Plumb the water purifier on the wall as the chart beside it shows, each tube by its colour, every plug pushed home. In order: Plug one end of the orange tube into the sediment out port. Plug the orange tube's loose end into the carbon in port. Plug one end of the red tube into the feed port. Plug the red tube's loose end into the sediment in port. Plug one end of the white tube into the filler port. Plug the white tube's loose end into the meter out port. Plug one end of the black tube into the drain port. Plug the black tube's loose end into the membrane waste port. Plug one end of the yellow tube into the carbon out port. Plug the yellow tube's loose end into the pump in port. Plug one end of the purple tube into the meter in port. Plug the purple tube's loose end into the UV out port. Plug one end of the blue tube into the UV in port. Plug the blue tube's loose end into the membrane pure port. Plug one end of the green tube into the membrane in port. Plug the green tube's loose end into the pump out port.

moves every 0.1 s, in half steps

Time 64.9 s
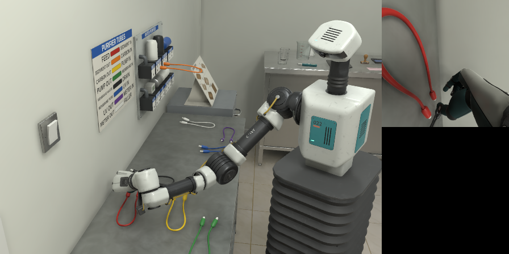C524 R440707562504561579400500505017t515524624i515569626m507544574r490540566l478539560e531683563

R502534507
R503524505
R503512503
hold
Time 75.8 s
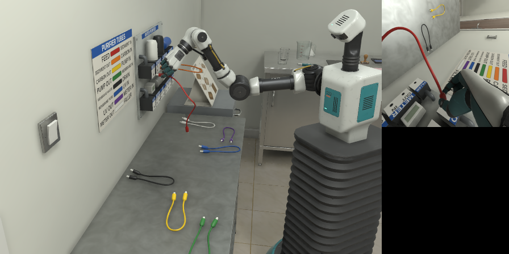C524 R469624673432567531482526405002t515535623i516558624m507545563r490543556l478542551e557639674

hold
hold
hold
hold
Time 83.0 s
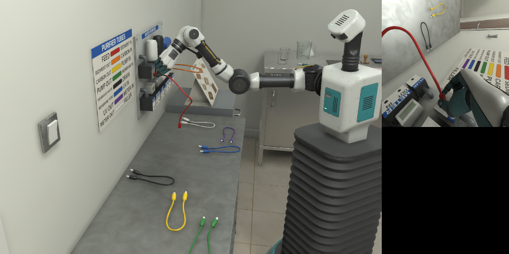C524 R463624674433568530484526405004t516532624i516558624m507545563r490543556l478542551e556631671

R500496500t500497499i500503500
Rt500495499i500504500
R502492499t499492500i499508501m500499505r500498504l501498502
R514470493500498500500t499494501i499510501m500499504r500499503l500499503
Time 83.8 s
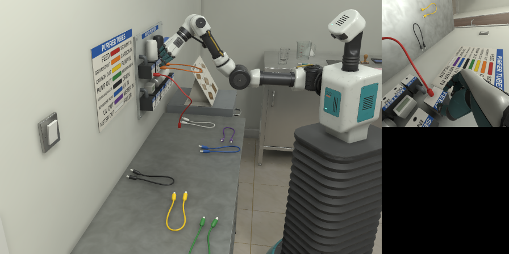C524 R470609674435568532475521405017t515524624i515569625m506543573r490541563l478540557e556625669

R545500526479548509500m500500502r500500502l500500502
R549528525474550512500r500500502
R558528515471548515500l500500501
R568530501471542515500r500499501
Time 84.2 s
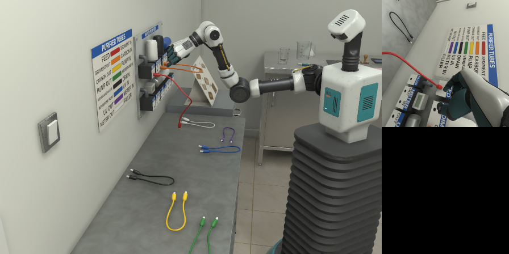C524 R480614679441570541443500418017t515524624i515569625m506543574r490541565l478540559e559643677

R570534491472536513500r500499501
R567544486468534511500l501499501
R559554486467534506500
R550562488465534501500
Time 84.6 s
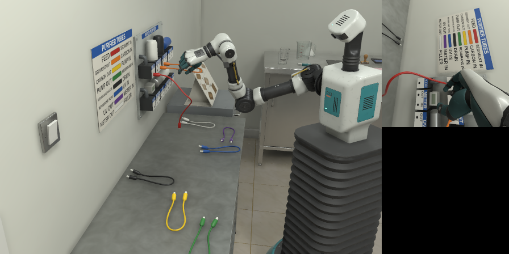C524 R493624677446575539425479437017t515524624i515569625m506543574r490540566l479539560e567660688

R546568491463536499500
R538568497462538496500
R531572502460538494500
R522574510460542494500
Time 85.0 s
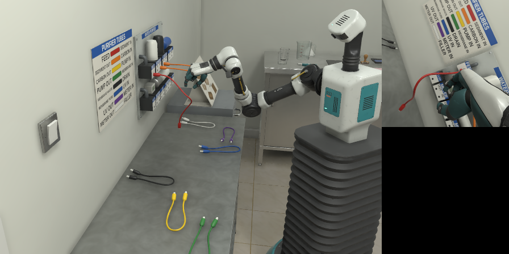C524 R501640676458586529411468466017t515524624i515569625m506543574r490540566l479539560e576670698

R518578517462546495500
R513580524462548495500
R509580529464548497500
R508580533465552499500
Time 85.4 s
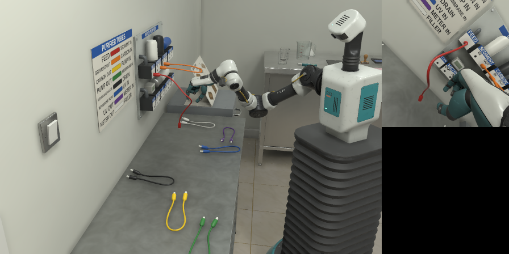C524 R503658682469593518406467507017t515524624i515569625m506543574r490540566l479539560e586675707

R509576537468552502500
R507574539469552507500
R500570539473550510500
R489566534477542509500
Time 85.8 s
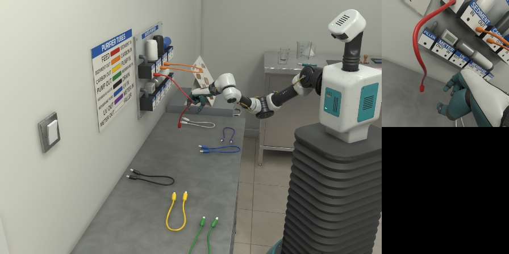C524 R503674690470595508417469547017t515524624i515569625m506543574r490540566l479539560e594679712

R475560525483532508500
R465548508490518506500
R461532490498506501500
R476514488
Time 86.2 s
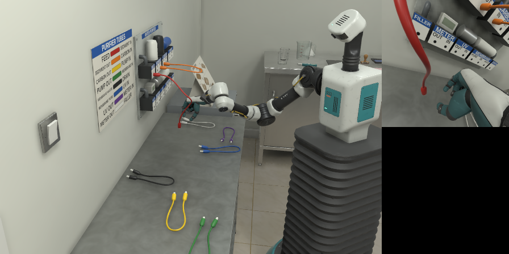C524 R496683691468595506423471557017t515524624i515569625m506543574r490540566l479539560e595685704

R491502494
hold
hold
hold
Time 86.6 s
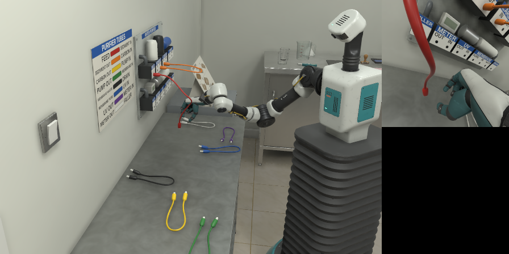C524 R495684691468595506423470557017t515524624i515569625m506543574r490540566l479539560e594686701

hold
R488506489501500502500
R474516479
R469520469501498502500
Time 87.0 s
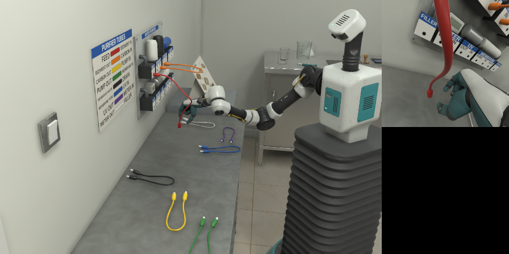C524 R492686688467594507424469557017t515524624i515569625m506543574r490540566l479539560e593687696

R471516470
R476514473501500502500
R484508482
R493502488
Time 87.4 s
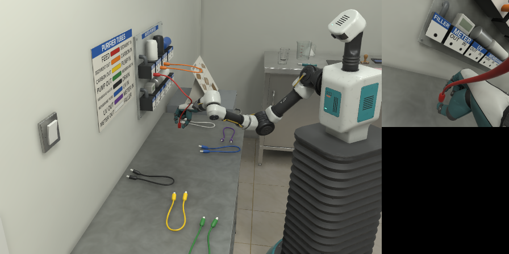C524 R487689683467594508424468556017t515524624i515569625m506543574r490540566l479539560e591690687

hold
R502496499500500500500
hold
Rt500503500i500497500
R504498499t501509498i501492498m500500499r500500499l500500499
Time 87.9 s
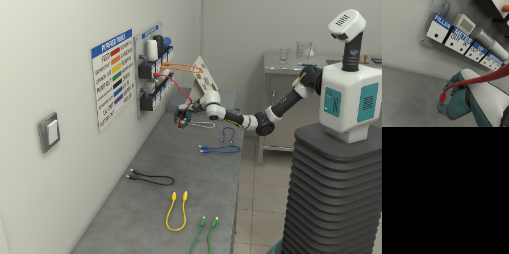C524 R487689683467594508424468556014t515526624i515567625m506543574r490540566l479539560e590690686

Rt500504500i500496500m500500501r500501500l500501500
Rt500500501i500500501r500501500l500501500
Rt501510497i502490497m500501499r500500499l500500499
Rt500501500i500499500m500501500r500499500l500499500
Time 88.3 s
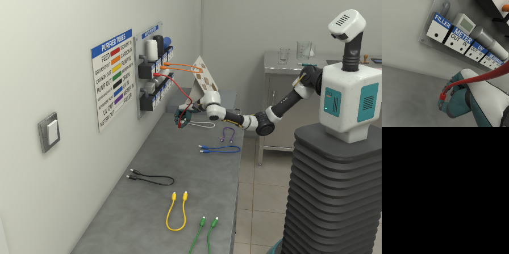C524 R487690683467594508424468556004t516533623i516560624m506544573r490541566l479539559e591690686

Rt501509498i501491498m500500499r500500499l500500499
Rt502520493i503480492m500500497r500500497l500500498
Rt504533484i506468483l501500497
Rm500500497r500500497l501501497
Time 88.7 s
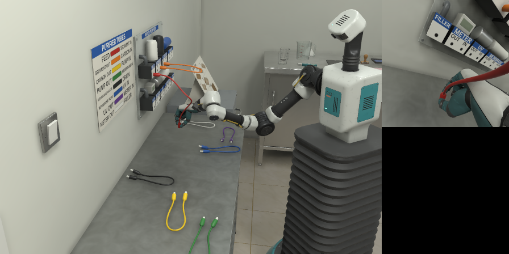C524 R487690683467594508424468556001t516535623i516559624m506544571r490540563l479539557e590690686

Rt504532484i506469483m500500497r500500497
Rt504533483i506468482m500500497l500501498
Ri507467482m500500497r500500497l500500498
Rm500500497l500500498
Rm500500497r500501497l500501498
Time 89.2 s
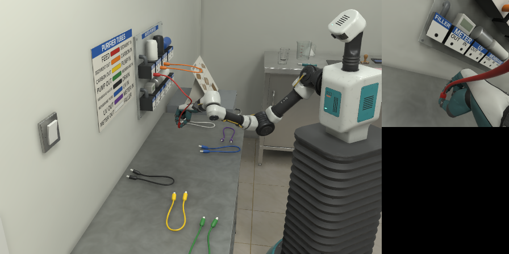C524 R487690683467594508424468556001t516535623i516559624m507544566r490540559l479540553e590690686

hold
Rm500501497l500501498
Rr499501499
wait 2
R524486512r500501499
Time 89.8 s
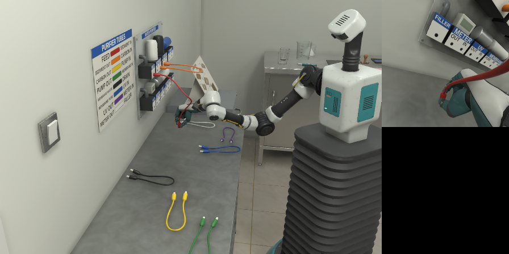C524 R487690683467594507424468556002t516535623i516559624m507545563r490542557l478542551e590690686

R544474523502498499500
R539454518510484492500
R520440501518468486500
R499430487525456484500
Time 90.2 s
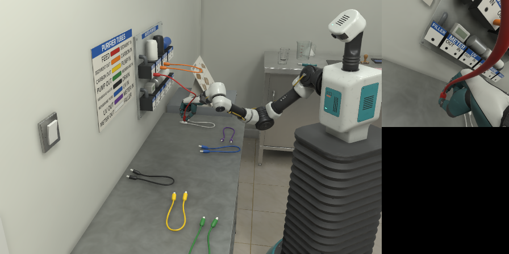C524 R493680686471595511414469541002t516535623i516559624m507545563r490542556l478542551e592687696

R486430482529452483500
R478426480531448485500
R478426482532448489500
R481426485533448494500
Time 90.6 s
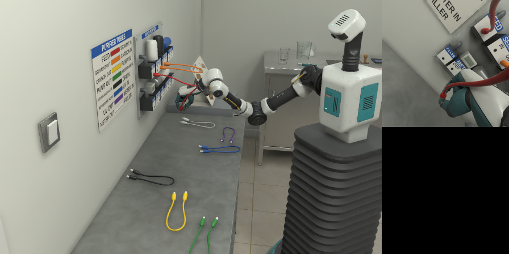C524 R489666683474594523404473501002t516535623i516559624m507545563r490542556l478542551e583680694

R485422488534448496500
R486420488533450498500
R486420488535450501500
R488420491536450503500
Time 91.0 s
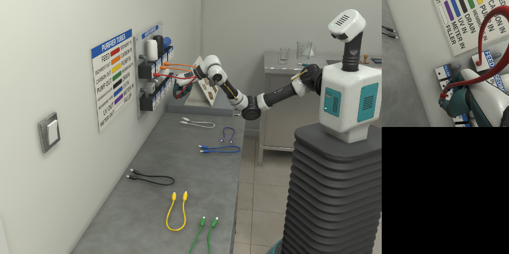C524 R485650681464587534411479460002t516535623i516559624m507545563r490542556l478542551e575671692

R491420496538452505500
R494422499537454507500
R496424501539454508500
R497428503539454508500
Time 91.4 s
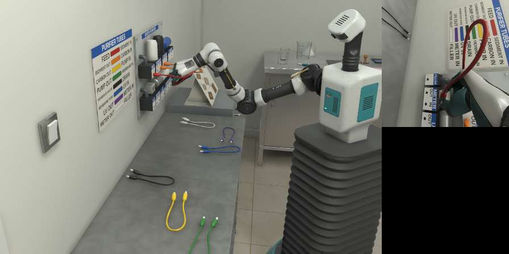C524 R482635681447574542430490429002t516535623i516559624m507545563r490542556l478542551e569663692

R498430508541454508500
R501434513544456507500
R504442517544460507500
R508454525547462504500
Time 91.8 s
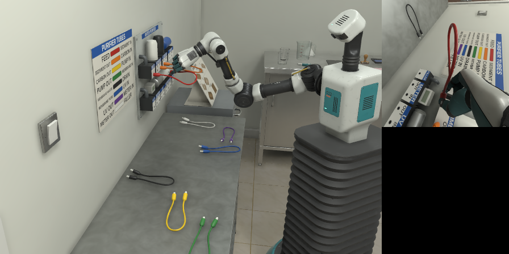C524 R481622685430557543455512411002t516536623i516559624m507545563r490542556l478542551e566655693

R510468534548464500500
R507480537546464497500
R501488537544466497500
R485504525536474497500
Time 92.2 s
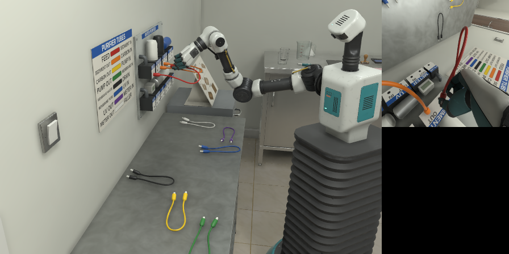C524 R481619692420544541478542412002t516536623i516559624m507545563r490542556l478542551e566650697

R468516511526482496500
R460524494515490498500
R462524486
R480514489
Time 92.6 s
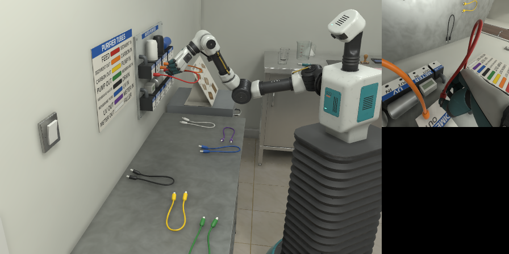C524 R472624691418542540484550415001t516536623i516559624m507545563r490542556l478542551e563649691

R497502497
hold
hold
hold
hold
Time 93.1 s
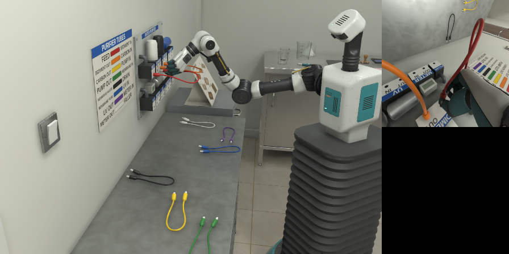C524 R472624691418541540483550415001t516536623i516559624m507545563r490542556l478542551e563650690

hold
hold
hold
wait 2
R499494496
